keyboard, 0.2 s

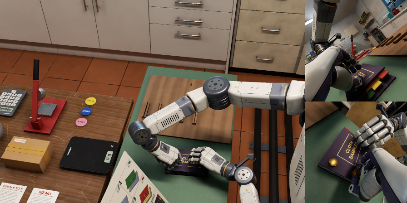R 16 1270 917, 0 100 0, 98 0 -18, 7, tips 17 31 107, 18 61 108, 7 45 62, -10 42 56, -22 42 51. L 127 1255 935, -56 71 43, 56 70 -44, 14, tips 15 -33 123, 21 -62 126, 4 -62 125, -12 -63 122, -28 -65 109. Base. Camera 1304, -3 71 71, 100 4 0

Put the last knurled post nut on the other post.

R> f4 x7 L> z26
